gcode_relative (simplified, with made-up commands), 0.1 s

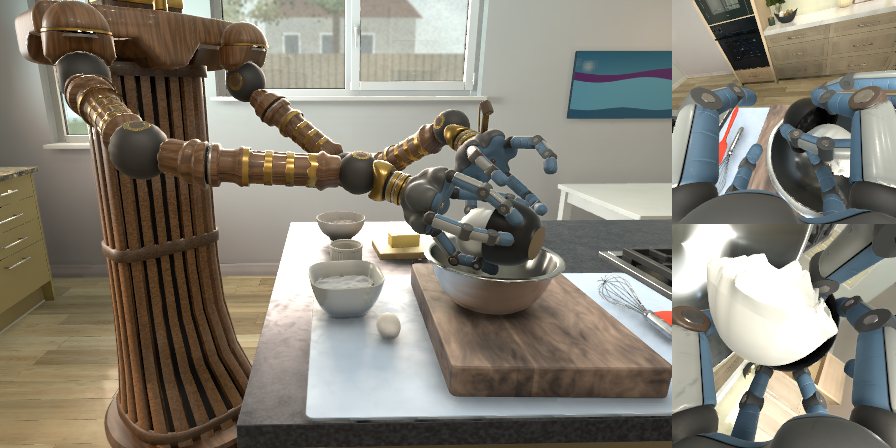R 1068 73 218, 94 25 -25, 29 -14 95, 86, tips 0 -83 179, 95 3 181, -2 23 185, -22 -4 185. L 1048 174 258, 81 -46 -36, -24 -83 51, 109, tips 0 65 179, 64 0 179, 0 -64 179, -66 0 179. Camera 1385 -636 435, -68 68 -28, 71 71 0

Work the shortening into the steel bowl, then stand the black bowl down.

T1 G91 G1 X0.0 Y0.0 Z1.9 A0.0 B0.0 C0.0 S71.0
T1 M100 (thumb) 0.0 2.1 -0.3
T2 G91 G1 X-2.7 Y5.4 Z4.0 A0.0 B0.0 C0.0 S109.6
